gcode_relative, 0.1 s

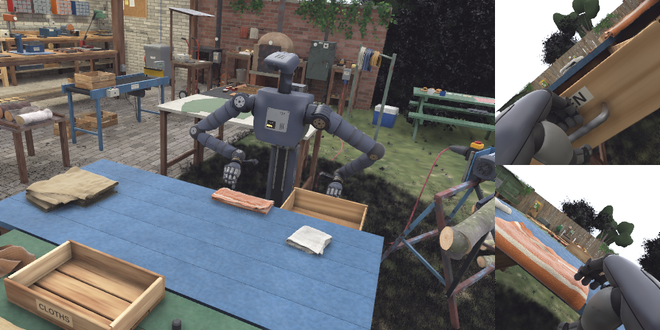R 379 -109 820, 64 17 -75, 72 19 67, 65, tips 15 7 125, 21 87 126, 4 87 125, -12 87 122, -27 87 110. L 71 337 708, 59 1 -80, -80 -1 -59, 34, tips 15 -23 124, 21 -70 125, 4 -73 126, -12 -71 121, -27 -73 109. Base. Camera 1912 585 1621, -86 -35 -38, -41 91 9

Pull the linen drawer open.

T1 G91 G1 X0.0 Y0.0 Z0.0 A0.0 B0.0 C0.0 S65.4
T2 G91 G1 X-4.9 Y-0.7 Z8.1 A0.0 B0.0 C0.0 S36.9
